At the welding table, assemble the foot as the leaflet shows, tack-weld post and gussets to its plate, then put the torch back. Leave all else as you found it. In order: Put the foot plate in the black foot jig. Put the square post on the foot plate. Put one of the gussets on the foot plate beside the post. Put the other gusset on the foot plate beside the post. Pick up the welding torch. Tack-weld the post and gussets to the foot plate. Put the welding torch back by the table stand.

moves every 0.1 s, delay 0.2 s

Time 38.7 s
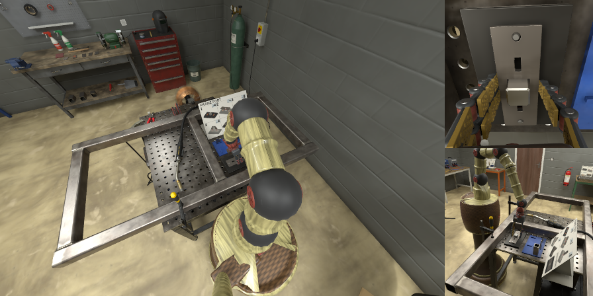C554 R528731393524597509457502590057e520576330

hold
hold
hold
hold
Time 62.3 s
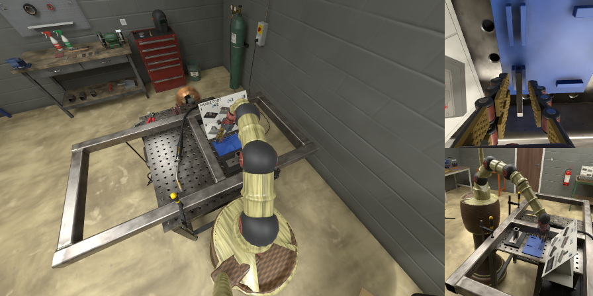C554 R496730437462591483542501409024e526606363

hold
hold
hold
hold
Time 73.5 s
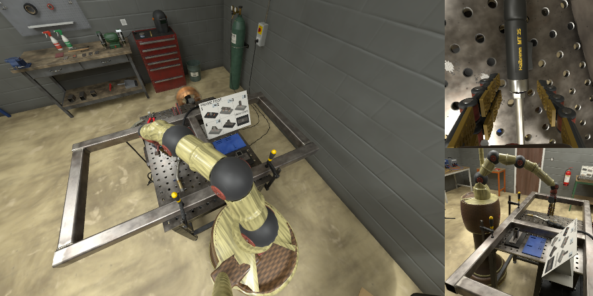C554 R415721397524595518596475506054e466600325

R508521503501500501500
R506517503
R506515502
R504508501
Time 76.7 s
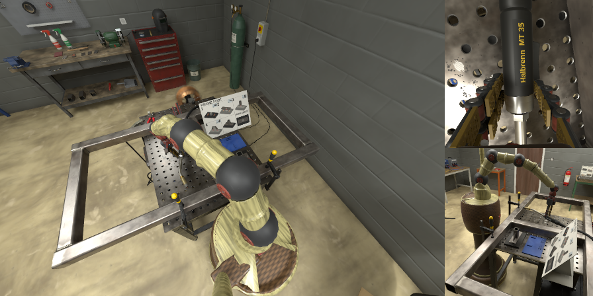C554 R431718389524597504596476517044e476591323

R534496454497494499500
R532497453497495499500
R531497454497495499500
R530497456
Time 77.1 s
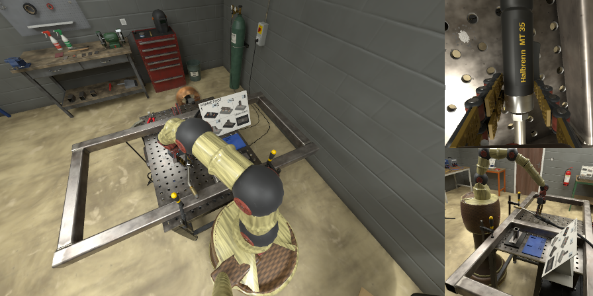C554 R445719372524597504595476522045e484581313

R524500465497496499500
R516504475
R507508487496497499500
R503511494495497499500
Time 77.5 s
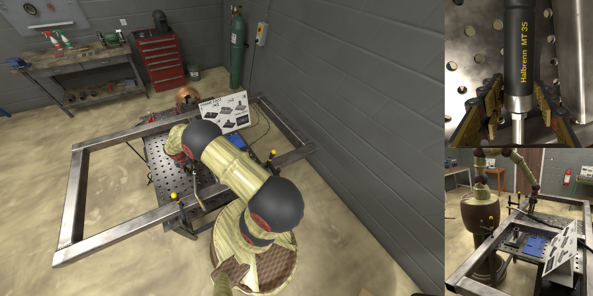C554 R454721359524597504594476524044e489576307

R500511499495498499500
R501516499497498499510
R502515497498498500509
hold
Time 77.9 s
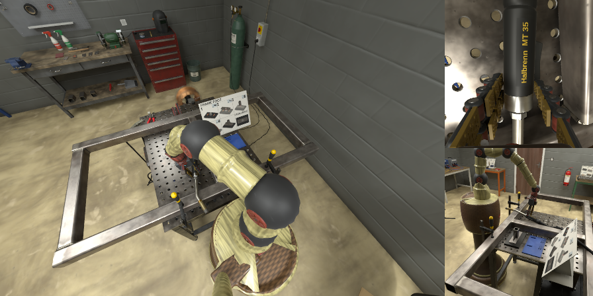C554 R454725360525597500594475525045e486579311

hold
hold
hold
hold
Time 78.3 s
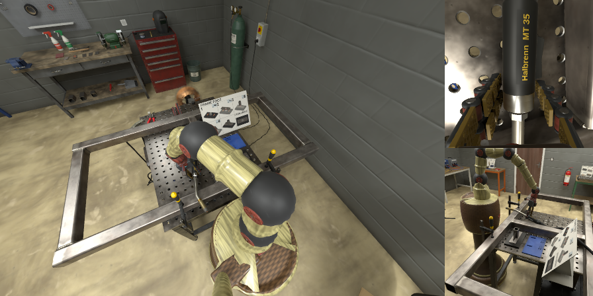C554 R454728359526597499593475527054e486581312

R502498500
hold
hold
hold
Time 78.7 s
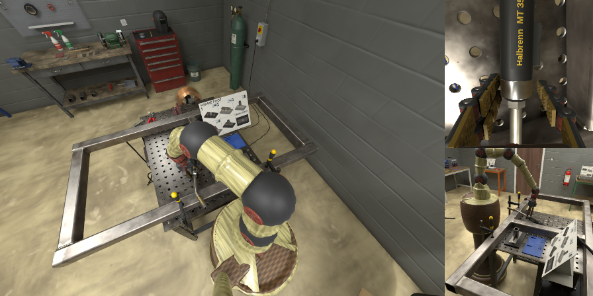C554 R454728359525597499593476527054e486581312

hold
hold
R501498500
hold
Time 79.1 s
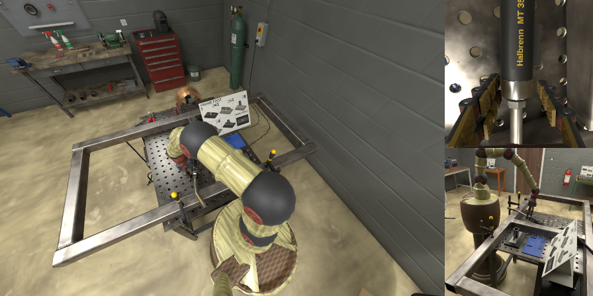C554 R454728359525597499593476527054e486581312

hold
hold
hold
hold
R499496501502499494500
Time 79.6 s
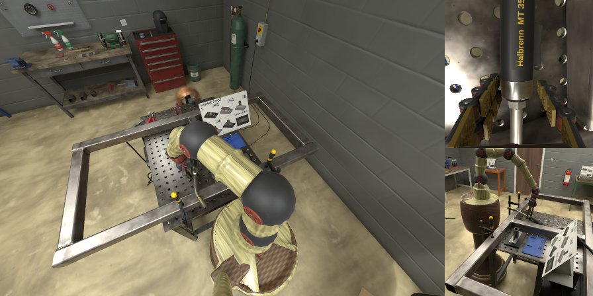C554 R454728359525597499593476527054e486581312

R496492503505498488500
R492489506508497482500
R490488509510497479500
R489493513511495476500
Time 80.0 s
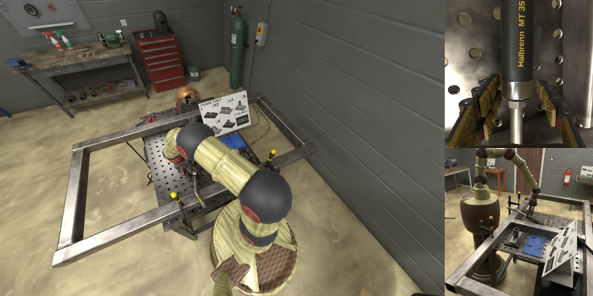C554 R452726360535593504589465528054e479584311

R488498518510494476500
R489503521508493476500
R489504521507494477500
R492504517506494481500
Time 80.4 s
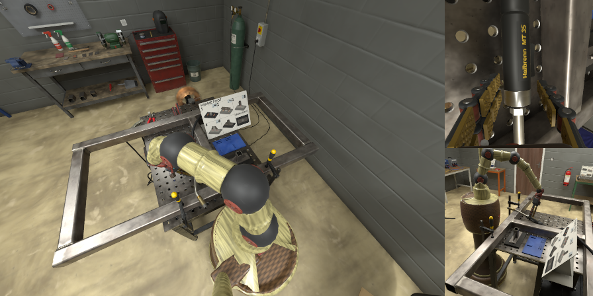C554 R448724366563576519571435526054e463599313

R495502512505495486500
R499499506503497493500
hold
R502498500
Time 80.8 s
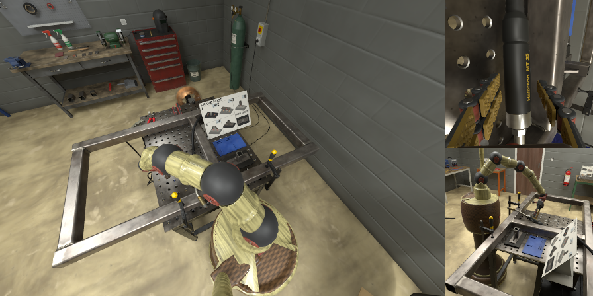C554 R445726372578556528551418525054e455613314

hold
hold
hold
hold
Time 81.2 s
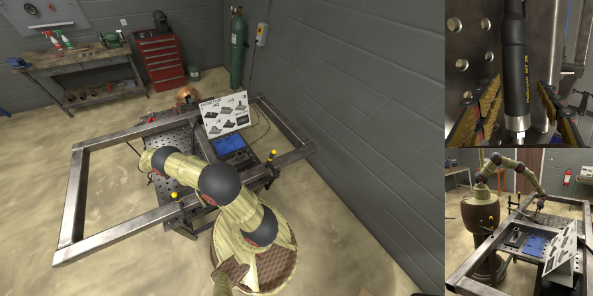C554 R444726372578556529550417525054e454613314

R502498501
hold
hold
hold
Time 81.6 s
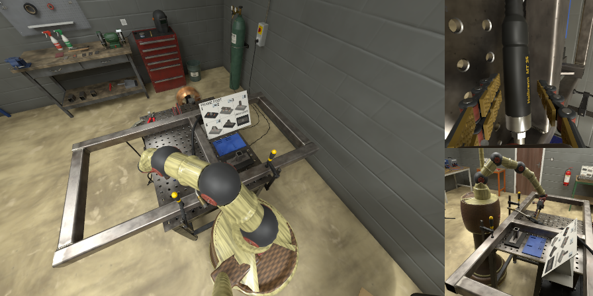C554 R444726373578556529550417525054e455613314

R505503500500500498500
R509506502501500496500
R512508503501500496500
R511506503
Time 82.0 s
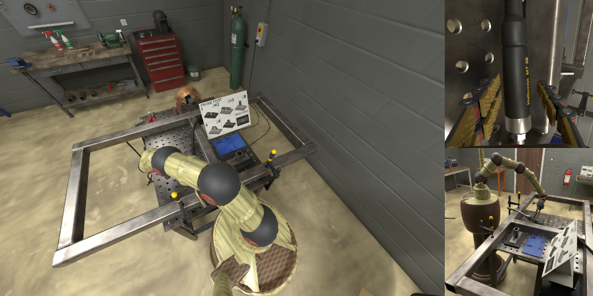C554 R446728373579554529548416525054e454615315

R511504502
R510503501500500500500
R506501501
hold
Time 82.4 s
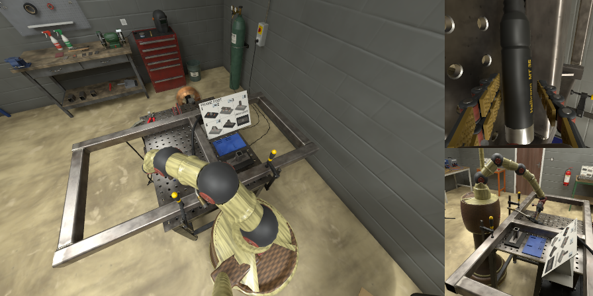C554 R450731374580552529546415524054e455617316

hold
R502498500500500500472
hold
hold
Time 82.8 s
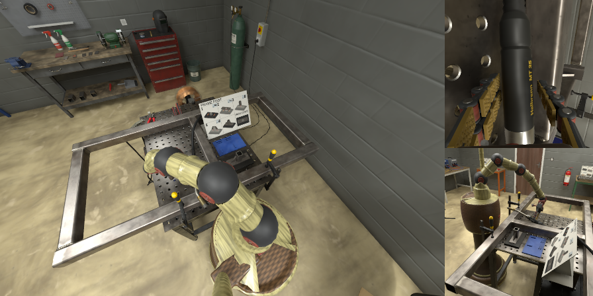C554 R450731374580552529546415524054e455617316

R502499499
hold
hold
hold
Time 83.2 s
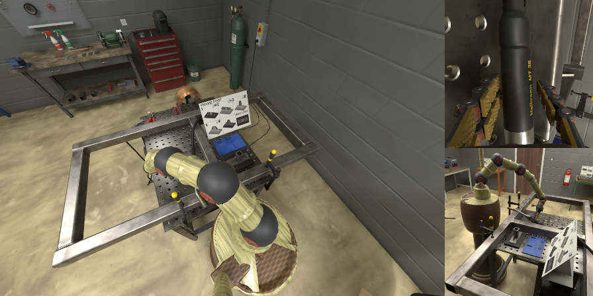C554 R450731374580552529546415524047e455617316

hold
hold
hold
hold
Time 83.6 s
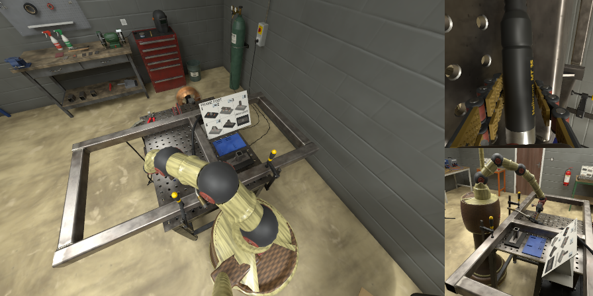C554 R450731374580552529546415524043e455617316

hold
R501486506500501502500e504497503
R499475512499501504500e509489505
R498464519497501506500
R498460522495499506500
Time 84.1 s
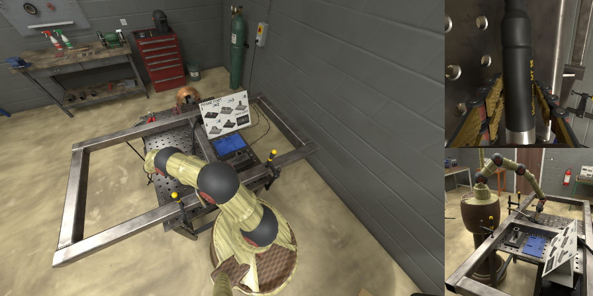C554 R451729376579553529548415523043e458614316

R502466529495495508500
R505475534495490510500
R510484536495488511500
R510487536495487511500
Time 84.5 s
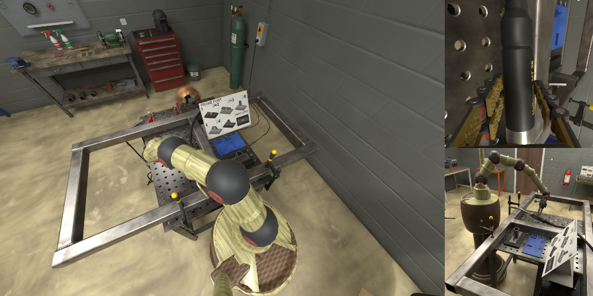C554 R450717386571564529556424531043e466600318

R510489536494486511500
R509490537494486511500
R509489537494486512500
R509489537494486512500
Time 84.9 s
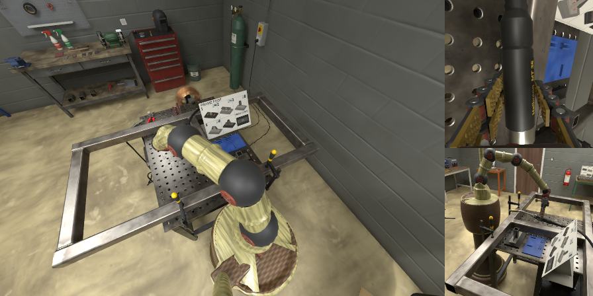C554 R454714401553577536560437548043e477590321

R507488537493487512500
R504488537492488511500
R500486538491489511500
R498487536490491511500
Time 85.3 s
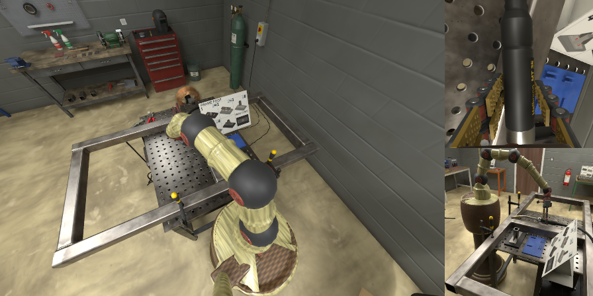C554 R457711417531588535560453565043e487584328

R497487535489492511500
R497488533489492511500
R500490527489493511500
R502492521490495511500
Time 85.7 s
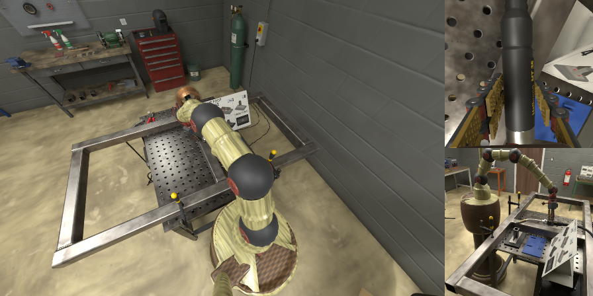C554 R457709431514596523556473578043e492585339

R505496513490496510500
R506498509491496509500
R508501504491496509500
R509503501491497509500
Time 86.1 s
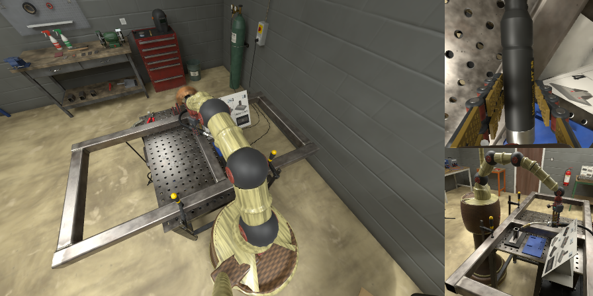C554 R458708440498600508553494584043e497590348

R510504500490497509500
R510503499491497508500
R510501497495498507500
R510499494498499505500
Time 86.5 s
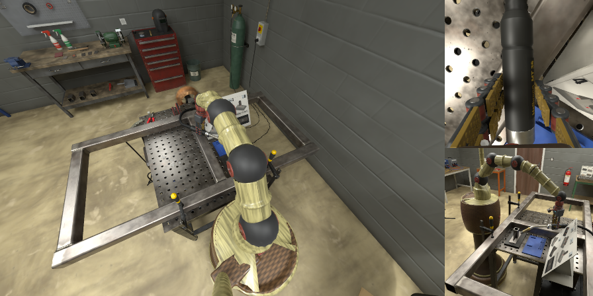C554 R462712441485599496550511586043e503596355

R509497492500499504500
R508496493501499503500
R505496495500499502500
hold
